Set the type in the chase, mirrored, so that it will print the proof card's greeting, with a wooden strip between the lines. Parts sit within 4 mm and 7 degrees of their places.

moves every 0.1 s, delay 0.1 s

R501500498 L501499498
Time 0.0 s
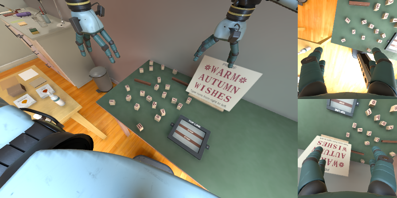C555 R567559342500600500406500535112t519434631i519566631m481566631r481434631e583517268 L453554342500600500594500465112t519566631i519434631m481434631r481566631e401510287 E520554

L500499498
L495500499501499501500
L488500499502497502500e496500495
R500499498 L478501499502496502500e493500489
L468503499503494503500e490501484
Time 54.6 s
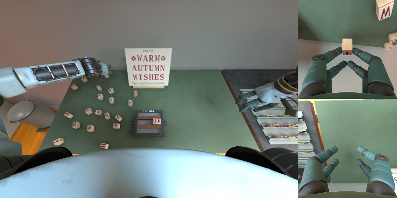C561 R608598296500600500400500501044t519470631i519530631m481530631r481470631e626560223 L432619369490574567401500485018t518517631i519482631m481492628r481508628e388551281 E500560

L562500455500528500500
L562501455500528499500
L562501455500527499500
L562501455499527499500
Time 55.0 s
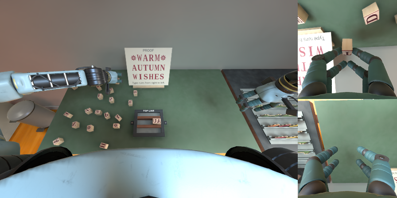C561 R608597296500600500400500501044t519470631i519530631m481530631r481470631e626560224 L453618354511574566401499517018t518517631i519482631m481492628r481508628e386550280 E500560

L562500455499528500500e510499512
L561501455499528500500e512497515
L558505457500526499500
L554513460500524499500
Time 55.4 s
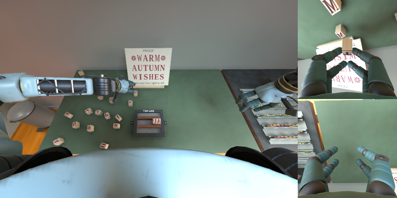C561 R608598296500600500400500501044t519470631i519530631m481530631r481470631e626560224 L474619339531574559412499547018t518517631i519482631m481492628r481508628e389551283 E500560

L545523466500520499500
L535530473500516500500
L521524483500510500500
hold
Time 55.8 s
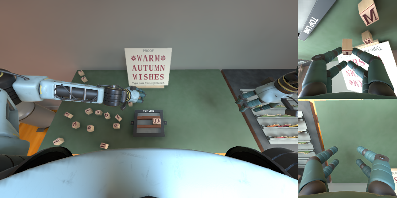C561 R608598296500600500400500501044t519470631i519530631m481530631r481470631e625560224 L490626329543574551424499565018t518517631i519482631m481492628r481508628e395555289 E500560

L502504496
hold
hold
hold
L499508500499501499500
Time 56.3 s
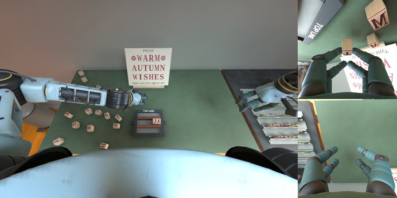C561 R608598296500600500400500501044t519470631i519530631m481530631r481470631e626560224 L491629327545574550426499567018t518517631i519482631m481492628r481508628e397557290 E500560

L498515500499502499500
L498519499
L498517499
L499512499
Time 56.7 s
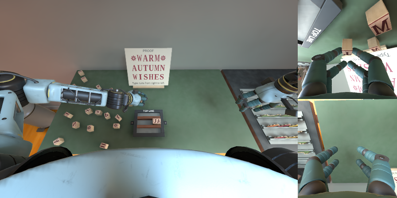C561 R608598296500600500400500501044t519470631i519530631m481530631r481470631e625560224 L491633327546574549427501568018t518517631i519482631m481492628r481508628e397559290 E500560

L499508499
hold
hold
hold
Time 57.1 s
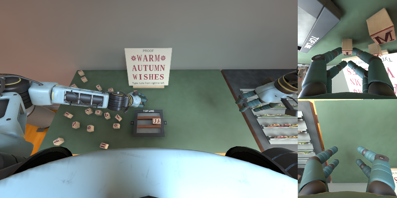C561 R608598296500600500400500501044t519470631i519530631m481530631r481470631e625560223 L491636327546574548427501568018t518517631i519482631m481492628r481508628e397562290 E500560

Lt500496499i500507498
Lt500499500i500502499
Lt500501500i500499500m500499500r500501500
Lt500503500i500497500m500497500r500504500
Lt500505500i500495500m500494500r500506500
L500500499500500499500
Lt500502500i500498500m500492501r500508501
Lt500501500m500492502r500508502
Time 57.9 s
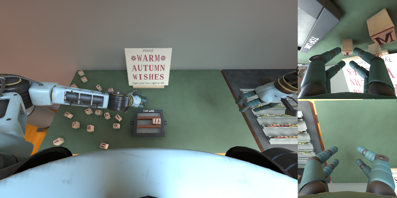C561 R608598296500600500400500501044t519470631i519530631m481530631r481470631e626560223 L491636327546574548427501568028t518522631i519478631m481487628r481513628e397562290 E500560

L499498499m500493502r500508502
L499493499m500494502
L499487499r500504501
L499480499
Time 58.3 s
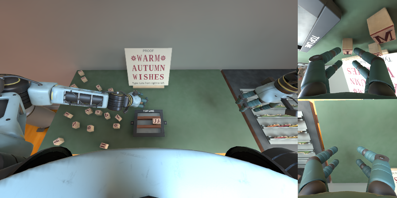C561 R608598296500600500400500501044t519470631i519530631m481530631r481470631e625560223 L491635327547574548427501568029t518522631i519477631m481479630r481521630e397561289 E500560

L499475499500498500500t500505500i500495500m500494500r500507500e498481502
L499474500498490502500m500494500r500506500e504485506
L499476501496479503500e513491512
L500482502494466504500e526501520
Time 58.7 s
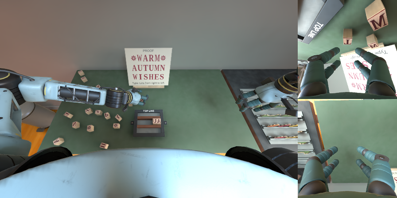C561 R608598296500600500400500501044t519470631i519530631m481530631r481470631e626560224 L491627328543575550423501564036t518526631i519474631m481474631r481526631e397556290 E500560

L499487502492457504500e537506525
L498493501490450504500e546510527
L497496501489446503500e551512525
L497499500489444501500
